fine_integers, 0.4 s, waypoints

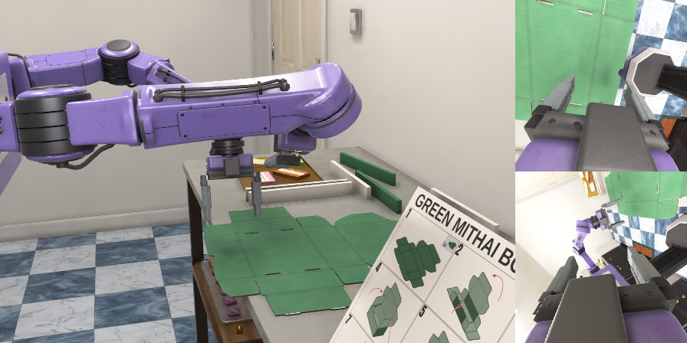R 591 -322 327, -8 93 -37, -16 -38 -91, 94. L 564 -10 86, -1 -27 -96, -100 1 1, 94. Base. Camera 376 -1270 539, 18 94 -27, 98 -20 -3
59116,-32169,32737,-19481,1017,1859,9400,56388,-1039,8635,20594,-20787,2753,9400,0,0,0

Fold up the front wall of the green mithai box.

59111,-32185,32736,-19480,1019,1859,9400,56637,-369,8584,20745,-21070,2550,9400,-2,0,-2
